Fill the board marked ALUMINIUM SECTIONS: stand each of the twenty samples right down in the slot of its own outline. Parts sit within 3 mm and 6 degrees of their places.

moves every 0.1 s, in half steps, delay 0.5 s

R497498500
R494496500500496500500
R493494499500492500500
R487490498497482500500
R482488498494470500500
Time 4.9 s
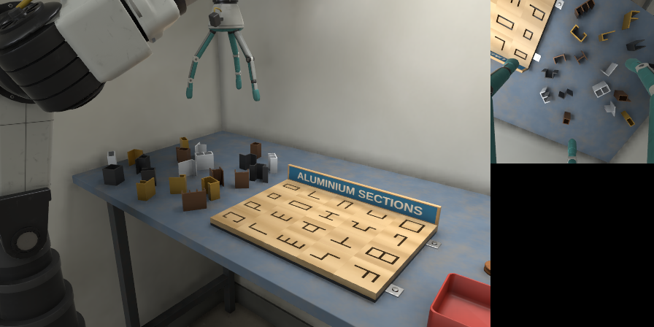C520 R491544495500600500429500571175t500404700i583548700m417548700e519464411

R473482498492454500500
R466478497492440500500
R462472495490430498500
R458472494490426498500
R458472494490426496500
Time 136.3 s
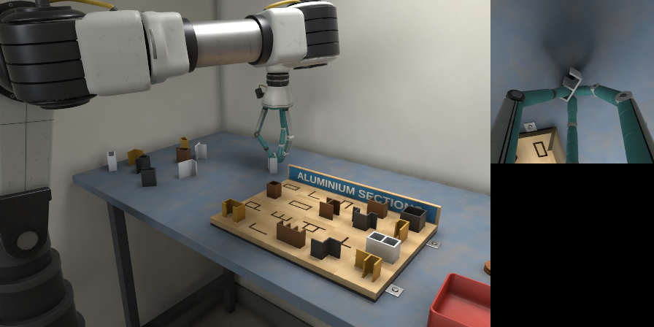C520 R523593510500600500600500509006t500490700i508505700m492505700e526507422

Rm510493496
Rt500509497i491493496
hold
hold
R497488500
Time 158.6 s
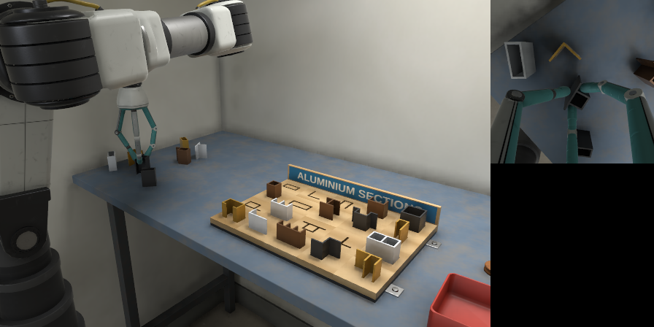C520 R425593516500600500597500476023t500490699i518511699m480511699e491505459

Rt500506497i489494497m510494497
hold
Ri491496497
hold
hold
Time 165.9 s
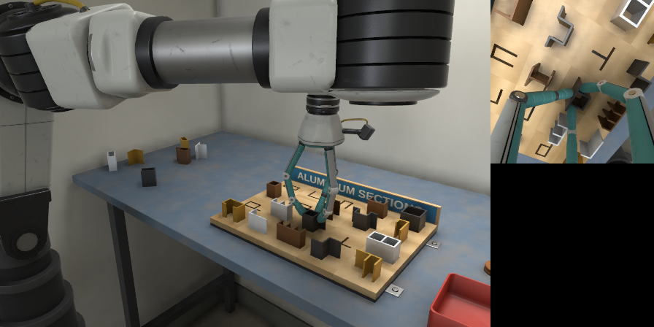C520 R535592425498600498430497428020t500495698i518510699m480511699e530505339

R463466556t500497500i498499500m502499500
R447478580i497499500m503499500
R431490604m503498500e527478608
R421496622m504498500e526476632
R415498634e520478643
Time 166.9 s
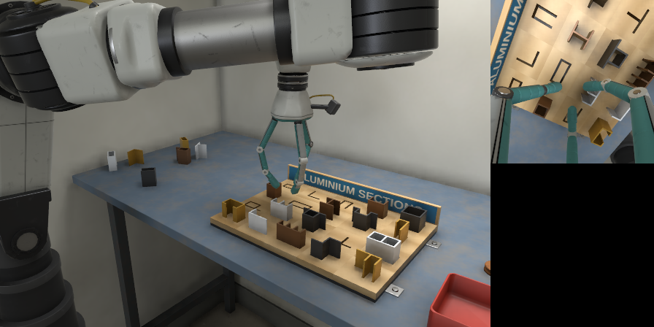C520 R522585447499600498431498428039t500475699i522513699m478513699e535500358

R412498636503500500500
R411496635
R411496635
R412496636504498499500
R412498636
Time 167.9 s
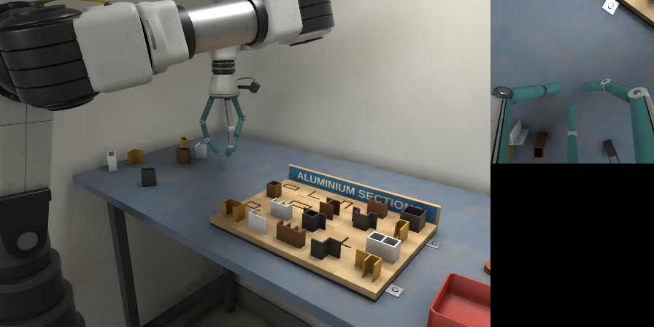C520 R486585507499600498432498427038t500475699i522513699m479513699e523498425

R457498565
R471498542
R484498521
hold
hold
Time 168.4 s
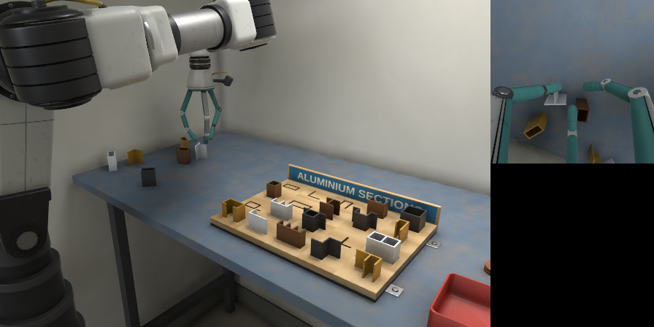C520 R469585535499600499432499427038t500475699i522513699m479513699e502502451

hold
hold
hold
hold
R500498500
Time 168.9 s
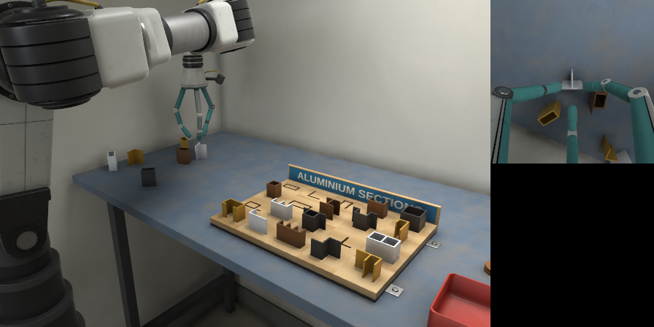C520 R464585542500600499432499427038t500475699i522513699m479513699e492503458

hold
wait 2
R497502497t500502500i498499500m501499500
R497508497t500505500i497498500m503498500
R499518499i497498500
R499528499t500505500i497498500m503498500
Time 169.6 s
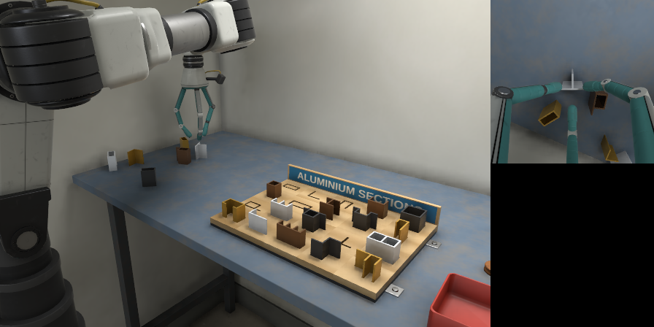C520 R464585542500600500432500427038t500475699i522513699m479513699e492503458

R497534500t500504500i497498500m503498500
R497534500i497498500
R497526500t500500501i501500500m499501500
R497518500t500504499i495497499m504498499
Rt500501500i499500501m501500501
Rt500502499i498499500m501499500
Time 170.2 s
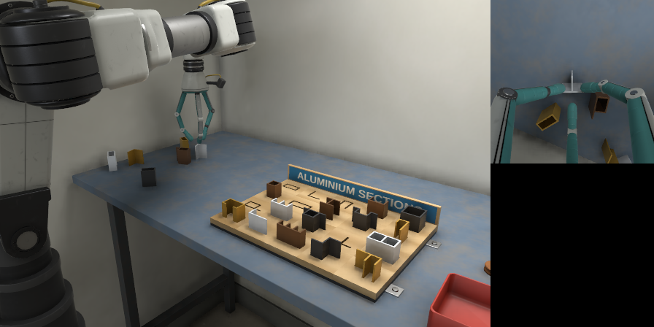C520 R464588542500600500432500427027t500481699i518510699m482510699e492505458

Rt500498501i500500501m500500501
hold
hold
Rt500503500i497499500m502499500
Rt500506500i495497500m504497500
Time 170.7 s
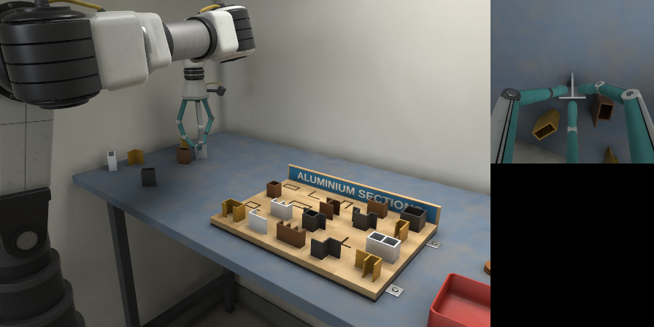C520 R464593542500600500432500427020t500485699i515508699m485509699e492508458

R499498499t500506500i495497500m504497500
Rt500506500i495497500m504498500
Rt500506500i495497500m505498500
Rt500506500i495497500m505498500
Rt500502499i498499499m501499499
Rt500505497i493496496m506496497
Rt500509496i488493494m511493495
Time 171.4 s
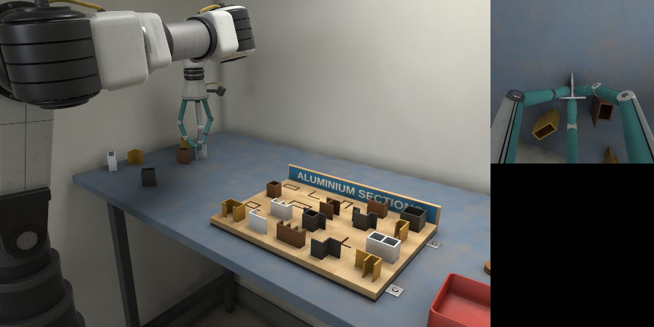C520 R464593542500600500432500427010t500490700i509505700m489506700e492508458

Ri489493495
hold
hold
R497488500
R497476497
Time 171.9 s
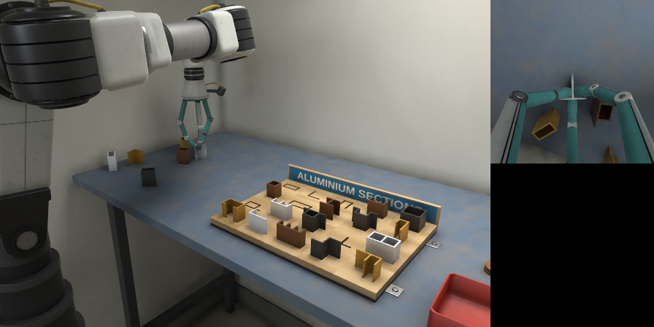C520 R464593542500600500432500427003t500494699i506504699m491505699e492508458

R503454492501498499500
R509438480501496499500
R522430462500490500500
R533436440500486500500
R550454414500480500500e580460433
R563472393499476499500
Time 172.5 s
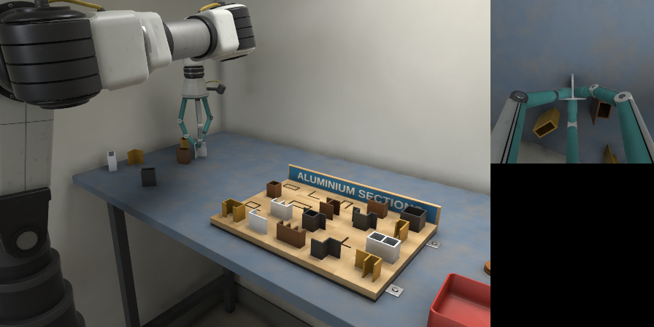C520 R464591542500600500432500427002t500494699i506504699m492505699e492507458

R575488376497474500500
R579494369497472500500
R581498365499470501500
R579496364499470501500
R578498365497470500500
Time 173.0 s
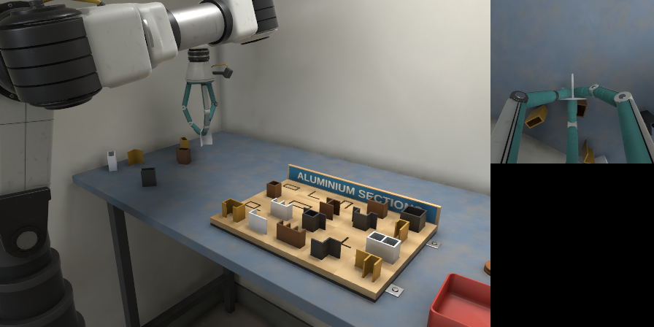C520 R471579531500600501439501420002t500494699i506504699m492505699e503498449

R579498366497470500500
R579498366497470500500e554502358
R581498365499470499500e544504353
R579498366499470499500e534506349
R579498366499470499500e524514345
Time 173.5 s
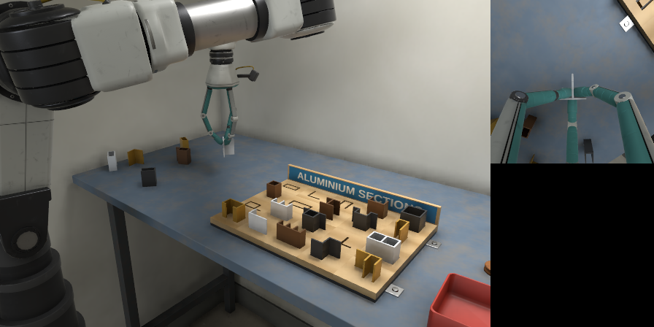C520 R489578502500600501458501409002t500494699i506504699m492505699e524495423

R579498366497470500500e513512345
R578498365497470500500
R579498366497470500500i490493496m511495496
R579496366499470499500
R581496365499470499500
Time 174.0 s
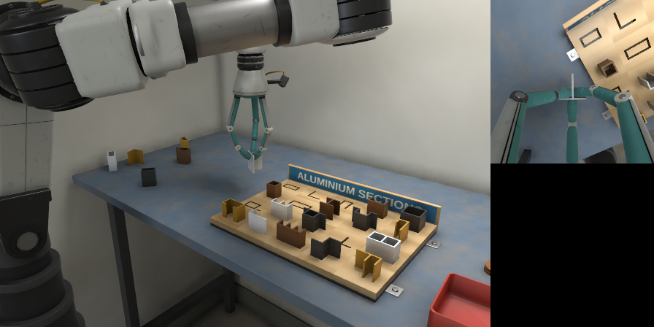C520 R507578472500600501480501402002t500494699i506504699m492505699e535496392

R579496366499470499500
R578498368499470499500
R575498373499472499500
R565500389499476499500
R553504409499480499500
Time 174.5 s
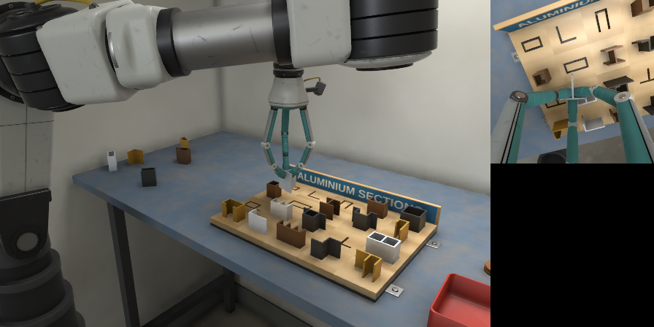C520 R524578443500600501502501400002t500494699i506504699m492505699e535499357

R539514434499484499500
R524524456499488501500
R512526477
R504522490499498499500
hold
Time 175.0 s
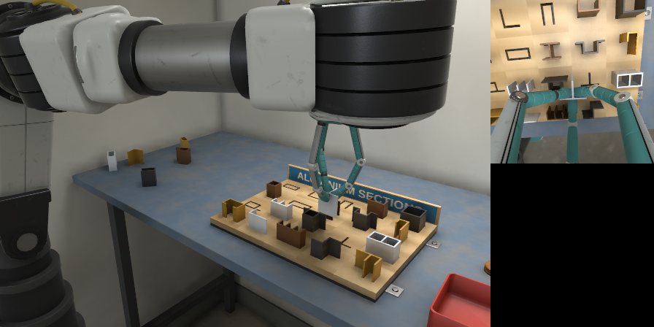C520 R541578415501600501523501403002t500494699i506504699m492505699e525506329

hold
R496498501
hold
hold
Rm510493495
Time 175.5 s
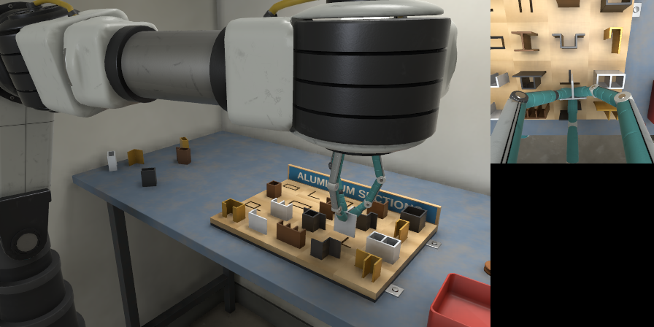C520 R546583407500600500529500404002t500494699i506504699m492505699e521509322

hold
R496496501
hold
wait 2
R493504504506504497500
R490512507509506494500
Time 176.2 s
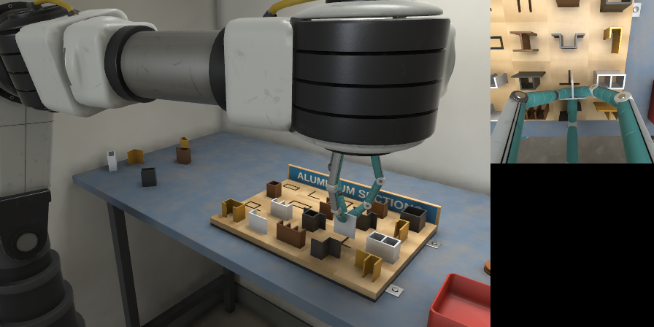C520 R545584407501600500529500404002t500494699i506504699m492505699e521509322

R489518506509506494500
R491516503
R496514501
R499512501
R497510500
R497508500
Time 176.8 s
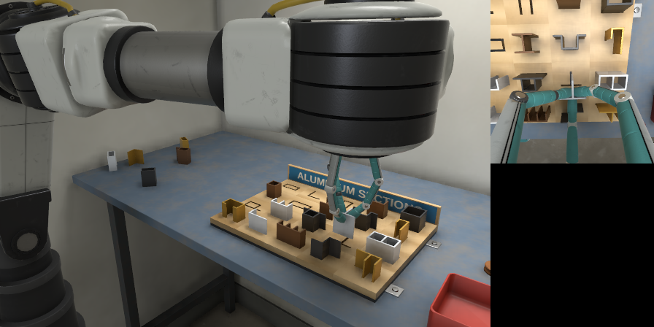C520 R545585408502600503527502404002t500494699i506504699m492505699e520509320

R497508500
R497510500
R497512500
R497510500
R497506500
